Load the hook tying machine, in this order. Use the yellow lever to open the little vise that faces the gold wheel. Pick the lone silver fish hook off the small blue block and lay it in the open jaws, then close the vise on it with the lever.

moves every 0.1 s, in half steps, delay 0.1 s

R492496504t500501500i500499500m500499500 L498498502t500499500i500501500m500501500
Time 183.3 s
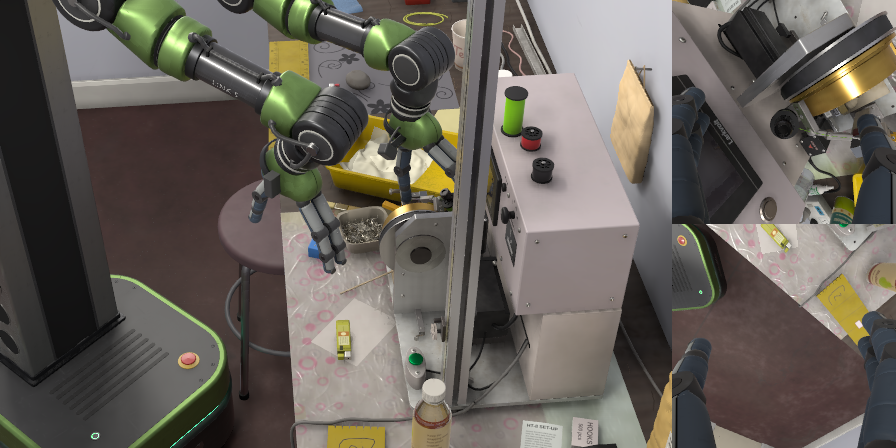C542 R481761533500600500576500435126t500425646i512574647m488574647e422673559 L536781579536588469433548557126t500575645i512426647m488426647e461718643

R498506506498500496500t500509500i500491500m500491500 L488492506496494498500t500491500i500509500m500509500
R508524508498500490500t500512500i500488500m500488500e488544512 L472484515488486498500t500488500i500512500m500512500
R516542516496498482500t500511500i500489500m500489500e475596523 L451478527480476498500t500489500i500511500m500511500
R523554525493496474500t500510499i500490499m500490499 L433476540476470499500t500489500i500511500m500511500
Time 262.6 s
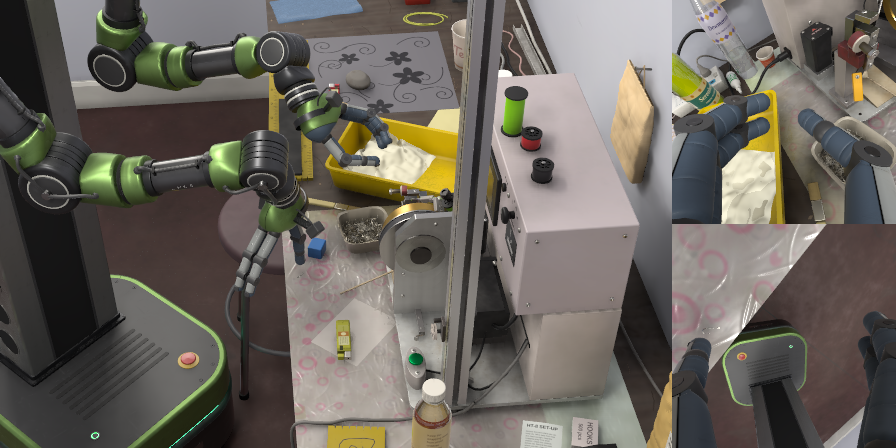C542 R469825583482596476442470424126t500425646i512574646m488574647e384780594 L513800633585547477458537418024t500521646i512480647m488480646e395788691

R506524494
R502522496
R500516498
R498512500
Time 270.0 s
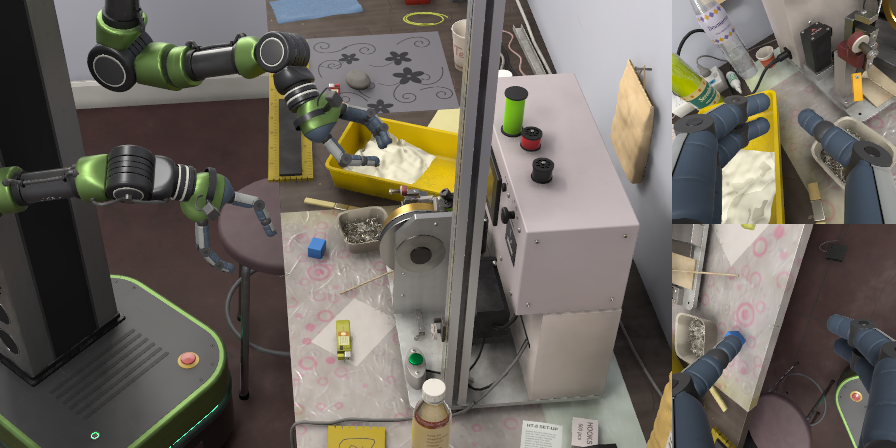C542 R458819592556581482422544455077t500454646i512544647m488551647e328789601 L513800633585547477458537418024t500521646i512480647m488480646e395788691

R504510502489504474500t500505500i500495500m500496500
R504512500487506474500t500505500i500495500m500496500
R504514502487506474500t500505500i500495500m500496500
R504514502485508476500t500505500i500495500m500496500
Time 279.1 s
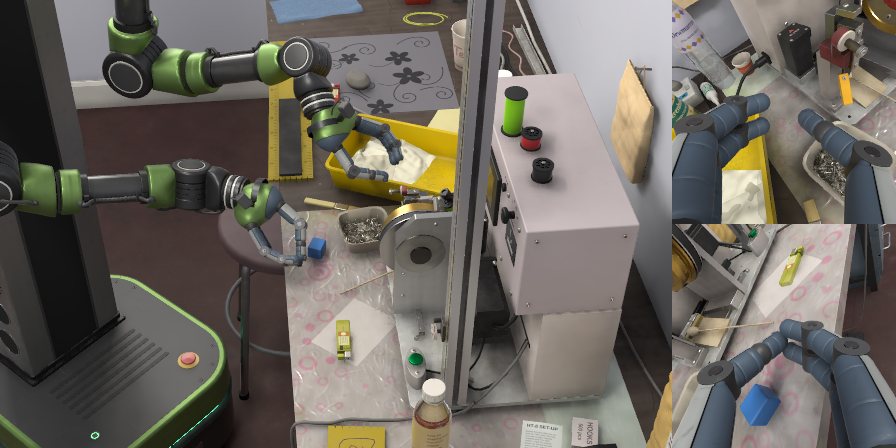C542 R479828595560541431422549461000t500495645i512505646m488505647e352790603 L519806628579548462443534425024t500521646i512480647m488480646e403790687

R538464499504498494500 L528502481486528496500
R542460499506498494500 L524496485488524496500
R548456499506498494500 L522492487488522496500
R552450497506498494500 L520488490486522494500
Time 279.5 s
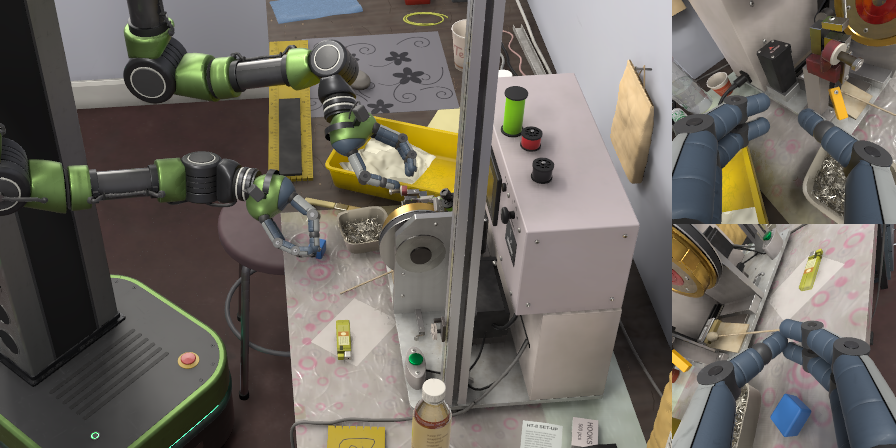C542 R485822595562541432424552462000t500495645i512505646m488505647e356789604 L524807624571543445431529434024t500521646i512480647m488480646e413790684

R558444497506498494500 L520488492486520494500
R556440497508498494500 L518486496486518494500
R554438499506498492500 L518484498486516494500
R548442499506498492500 L514482500486514492500
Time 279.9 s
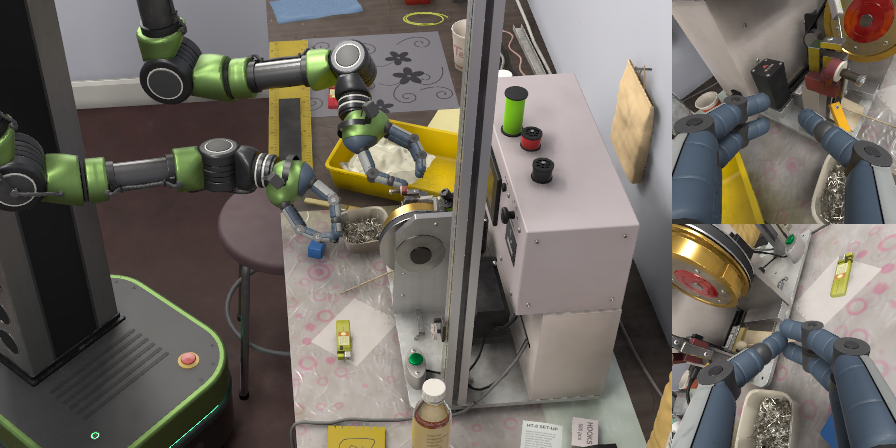C542 R495813595564541435426556463000t500495645i512505646m488505647e363788605 L528805622565536433424527440024t500521646i512480647m488480646e420790683

R542446499504498490500 L514480500486512492500
R540448499504498490500
R540452499502498492500
R546460499504498492500 L500496500
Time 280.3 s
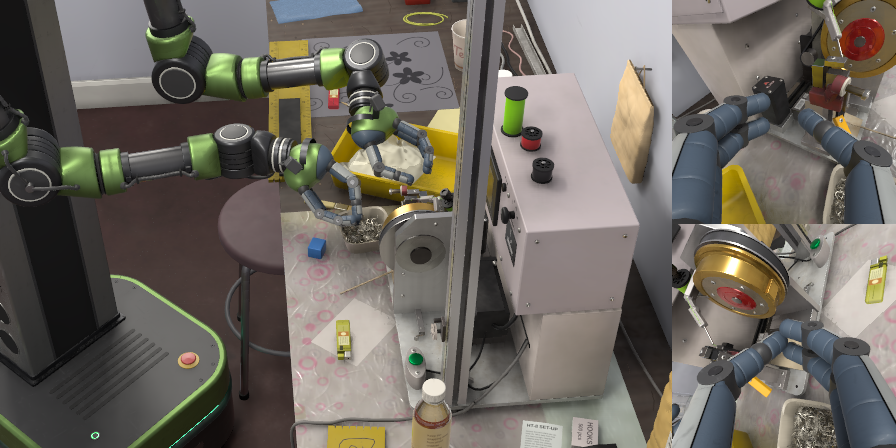C542 R503804595566540437429561464000t500495645i512505646m488505647e369786606 L530802622561528426421525444024t500521646i512480647m488480646e425790683

R548468499504498494500
R546478501504498496500
R538482501504500496500
R528488501504500498500
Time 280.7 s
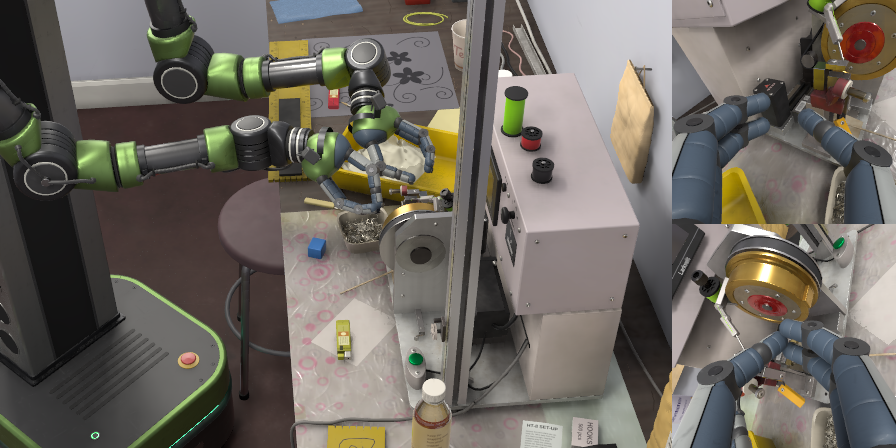C542 R512798595568538438432564465000t500495645i512505646m488505647e377783607 L531802622561527425421525444024t500521646i512480647m488480646e425789683

R520490502 L496498500
R512492502
hold
hold
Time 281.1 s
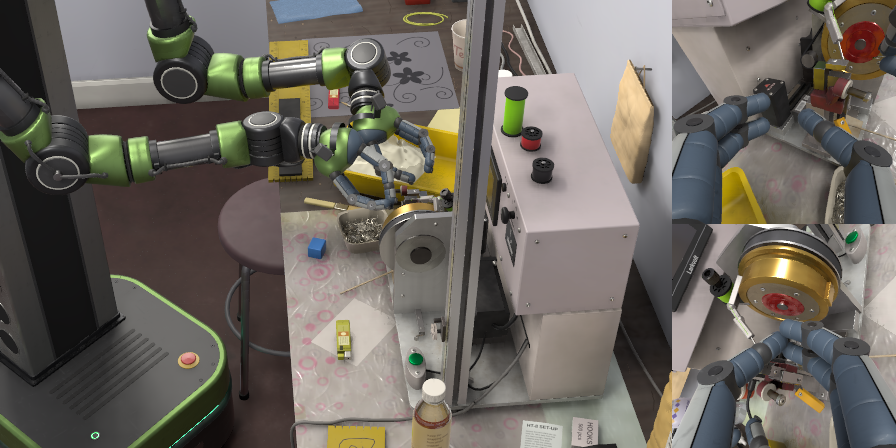C542 R516797595569539439432565466000t500495645i512505646m488505647e381781608 L531802622561527426421525444024t500521646i512480647m488480646e425790683

hold
R498502502494498496500 L498498504
R498504506488498494500 L500498508
R498506510484498492500 L502498512
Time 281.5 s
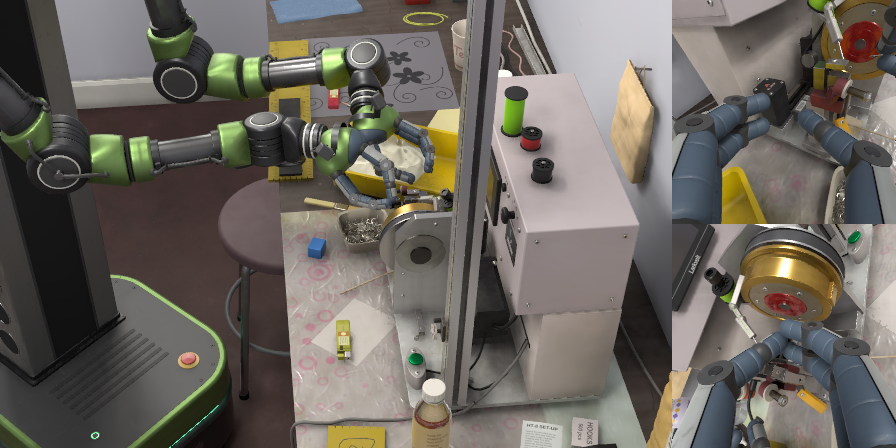C542 R517797596569537438433565464000t500495645i512505646m488505647e382781608 L531802622561527426421525444024t500521646i512480647m488480646e425790683

R498504512482498492500 L502498512
R498506512482498492500
R498506510482498492500
R500506510482498492500
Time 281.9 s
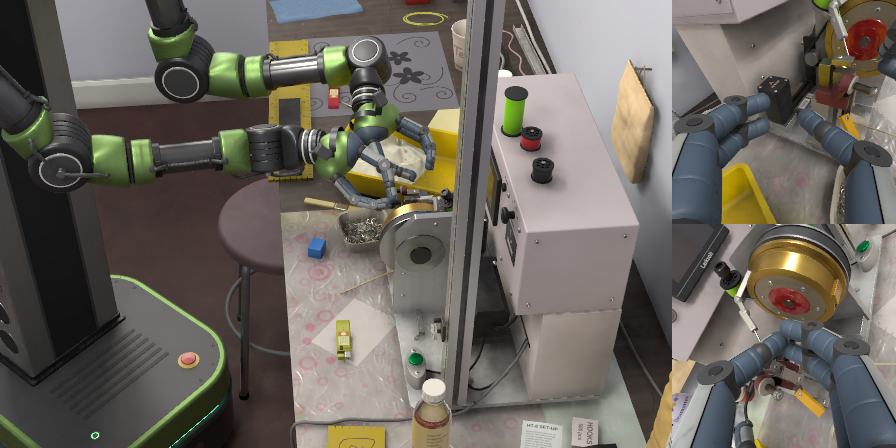C542 R517798597571528436436564457000t500495645i512505646m488505647e382781608 L531802624561527425421525444024t500521646i512480647m488480646e425789683

R500504510484498492500
R504504510488500494500
R506502508
R506500504
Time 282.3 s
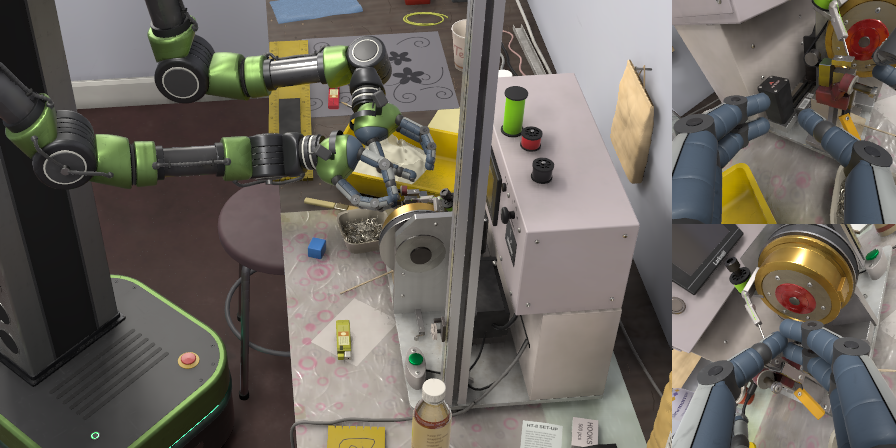C542 R518799599573519434439562451000t500495645i512505646m488505647e384780609 L531802624561527426421525444024t500521646i512480647m488480646e425789683

R504498502 L498498500
hold
hold
hold
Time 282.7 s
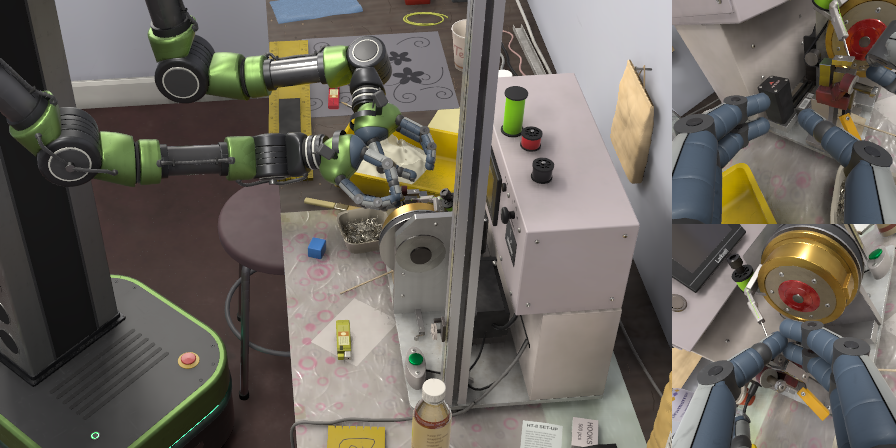C542 R519799600573519434439562451000t500495645i512505646m488505647e385779610 L531802624561527426421525444024t500521646i512480647m488480646e425789683

R502500500
R506502502
R508502502
R506502504
R504500502
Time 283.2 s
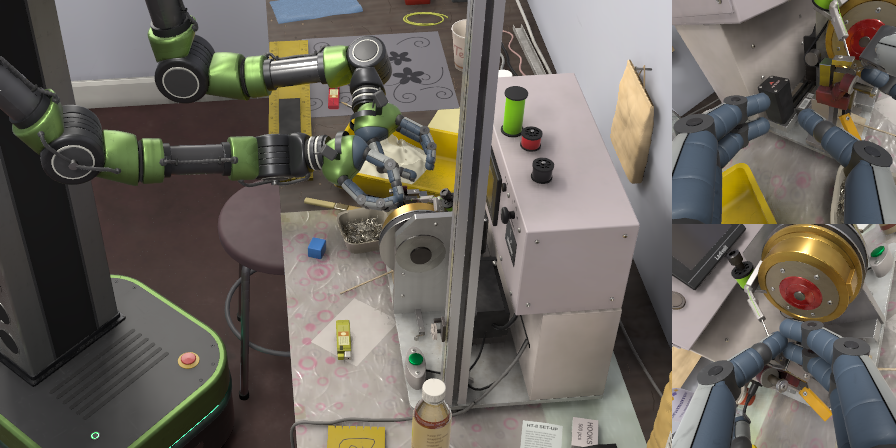C542 R520800600573519434439562451000t500495645i512505646m488505647e387778610 L531802624561527426421525444024t500521646i512480647m488480646e425789683

R502500502
hold
R500500500
hold
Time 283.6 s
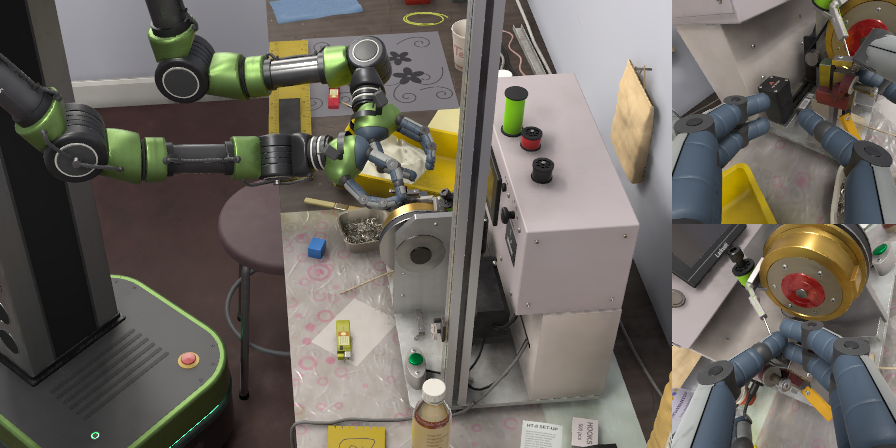C542 R521800600573519434439562451000t500495645i512505646m488505647e388777611 L531802624561527426421525444024t500521646i512480647m488480646e425789683

R498500500
hold
hold
hold
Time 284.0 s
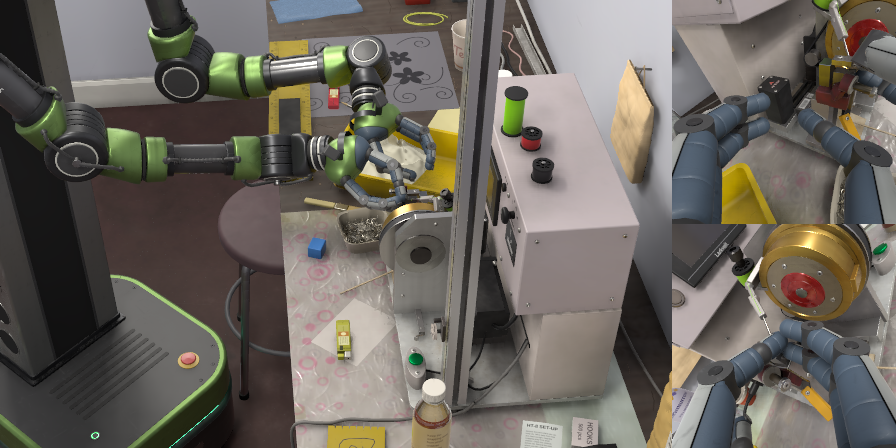C542 R521800600573519434439562451000t500495645i512505646m488505647e389777611 L531802624561527426421525444024t500521646i512480647m488480646e425789683

R498500500
hold
hold
hold
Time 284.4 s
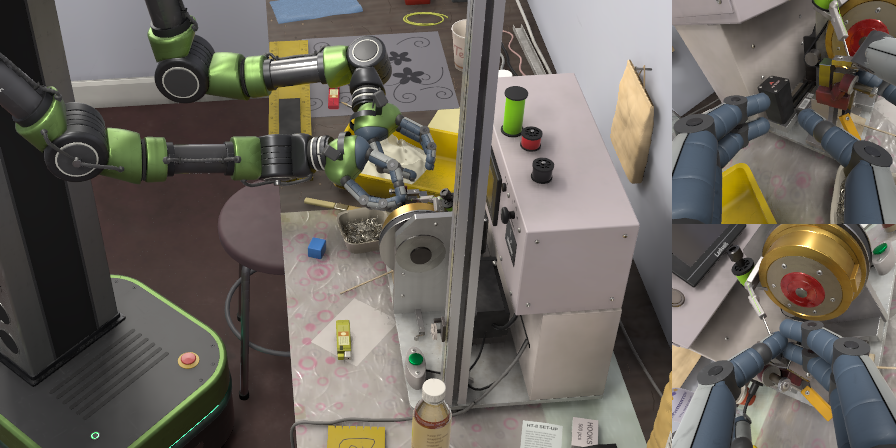C542 R521800600573519434439562451000t500495645i512505646m488505647e389777611 L531802624561527426421525444024t500521646i512480647m488480646e425789683

Rt500501500m500499500
Rt500501500i500499500m500501500
Rt500498500i500502500m500502500
Rt500497500i500503500m500503500
Rt500496500i500503500m500504500
